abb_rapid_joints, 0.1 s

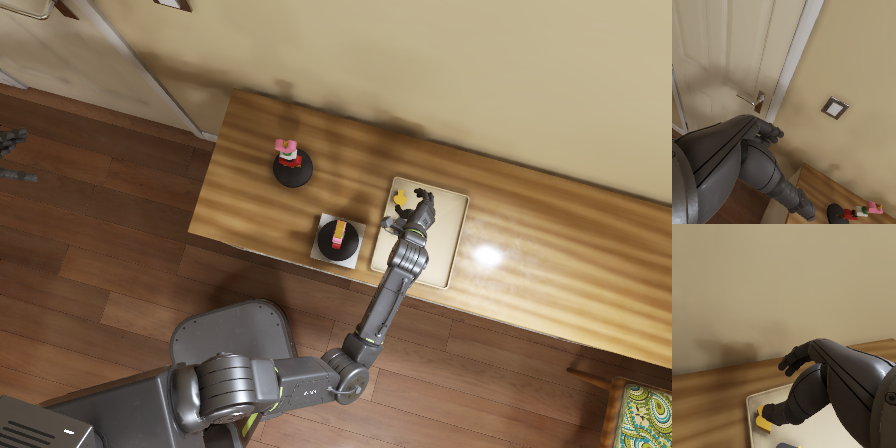R joints -22 34 53 92 43 -51 40, 341 -669 166, 54 13 -83, 32 -94 7, 47, tips 13 10 104, 20 69 105, 5 69 105, -8 34 56, -17 33 50. L joints 77 41 -54 106 72 -64 96, 564 38 490, 2 -85 -53, -97 -15 20, 81, tips 13 10 103, 18 -89 104, 3 -89 105, -11 -90 102, -24 -88 86. Torso joints 811. Base. Camera 192 -432 1357, 12 -4 -99, -27 -96 1
T_ROB_R: MoveAbsJ [-21.7,33.7,52.8,92.3,42.6,-51.3,39.6], vmax, fine, tool0;
T_ROB_R: g_MoveTo 46.5;
T_ROB_R: Set_thumb [13.0,9.6,104.5];
T_ROB_R: Set_index [19.8,68.7,105.4];
T_ROB_R: Set_middle [5.4,68.9,105.1];
T_ROB_R: Set_ring [-8.3,33.7,55.8];
T_ROB_R: Set_little [-17.3,32.6,50.1];
T_ROB_L: MoveAbsJ [77.4,40.6,-54.2,106.2,71.8,-64.1,96.1], vmax, fine, tool0;
T_ROB_L: g_MoveTo 80.6;
T_ROB_L: Set_thumb [12.6,10.3,103.3];
T_ROB_L: Set_index [17.8,-89.0,104.3];
T_ROB_L: Set_middle [3.4,-89.5,105.3];
T_ROB_L: Set_ring [-10.6,-90.1,102.1];
T_ROB_L: Set_little [-23.6,-87.9,85.7];
Set_torso [811.3];
Set_base [0.0,0.0,0.0];

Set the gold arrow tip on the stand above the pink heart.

T_ROB_R: MoveAbsJ [-17.8,35.4,46.4,80.7,39.3,-46.9,36.3], vmax, fine, tool0;
T_ROB_R: g_MoveTo 46.8;
T_ROB_R: Set_thumb [13.1,9.3,104.5];
T_ROB_R: Set_index [20.3,68.6,105.4];
T_ROB_R: Set_middle [5.4,69.1,105.2];
T_ROB_R: Set_ring [-8.4,33.0,55.4];
T_ROB_R: Set_little [-17.0,32.6,50.1];
